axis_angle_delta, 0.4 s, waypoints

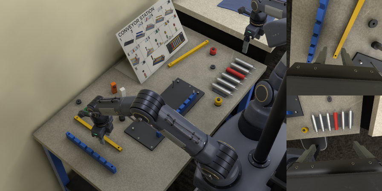R 281 -419 268, 0 0 -100, 0 -100 0, 110. L 549 313 83, -1 0 -100, 29 -96 0, 40. Base. Camera -188 850 1447, 43 -47 -77, -76 -65 -3

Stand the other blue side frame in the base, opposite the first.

right position: 0.0 0.0 0.0
left position: 3.2 7.3 -1.0; rotation: -0.01 -0.02 -1.00 16.2
base: 0.0 0.0 0.0
